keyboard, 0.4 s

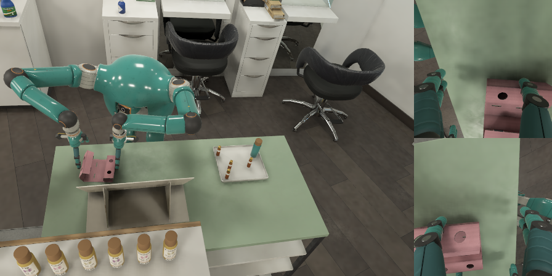R -426 1226 983, 7 99 8, -7 -7 100, 126, tips 0 -75 145, 12 74 147, -12 74 147. L -257 1225 994, -9 99 6, 6 6 -100, 126, tips 0 75 146, 12 -74 147, -12 -74 147. Base. Camera 1265, 10 73 68, 99 -13 0

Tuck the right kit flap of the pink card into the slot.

R> d13 w1 L> a2
